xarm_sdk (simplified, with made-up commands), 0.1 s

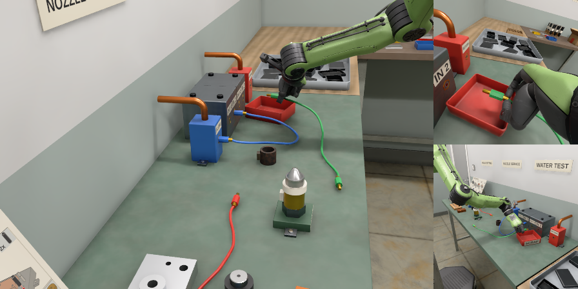R 331 -596 921, 28 -22 -94, -50 -86 5, 0, tips 17 38 105, 19 57 107, 6 45 63, -10 43 56. Base. Camera 493 664 1417, 3 -89 -45, -100 -1 -5
arm.set_servo_cartesian([330.8, -596.4, 921.0, 176.8, -20.5, -29.1])
arm.set_gripper_position(0)
arm.move_thumb(16.6, 38.0, 105.2)
arm.move_index(18.6, 57.5, 106.8)
arm.move_middle(6.1, 44.7, 63.0)
arm.move_ring(-9.9, 42.9, 55.5)
base.move(0.0, 0.0, 0.0)

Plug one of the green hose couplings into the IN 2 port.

arm.set_servo_cartesian([356.8, -624.1, 915.7, 176.8, -20.5, -20.6])
arm.move_thumb(18.6, 49.0, 99.2)
arm.move_index(20.6, 47.5, 100.8)
arm.move_middle(6.1, 44.8, 63.1)
arm.move_ring(-9.8, 42.0, 56.1)
base.move(0.1, 0.0, 0.0)
